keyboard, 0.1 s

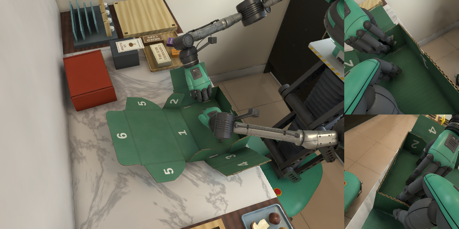R 130 737 676, 23 97 8, 30 1 -95, 0, tips 16 40 124, 23 51 125, 5 53 126, -12 54 123, -28 50 110. L 163 760 536, 18 98 9, 29 4 -96, 91, tips 9 2 125, 21 -104 125, 4 -104 126, -12 -104 122, -27 -100 105. Base. Camera 779, 0 79 62, 100 0 0

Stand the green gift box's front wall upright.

L> a3 r13 s4 x7 thumb 5 0 0 index 0 5 0 middle 0 4 -1 ring 0 5 0 little 0 5 2
